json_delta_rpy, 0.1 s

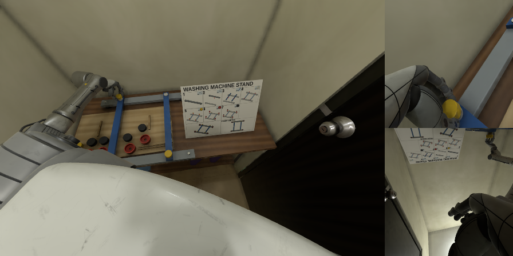R 79 -290 192, 44 -35 82, 51 85 9, 104, tips 9 -10 133, 25 112 135, 7 113 135, -11 113 131. L 523 708 82, -2 2 -100, -99 -11 1, 28, tips 15 -28 134, 26 -71 135, 6 -73 135, -11 -44 62. Base. Camera 113 28 718, 49 20 -85, 38 -93 0

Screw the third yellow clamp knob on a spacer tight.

{"left": {"rotation": {"roll": -0.1, "pitch": 0.4, "yaw": -11.2}, "grip": 0.13}}
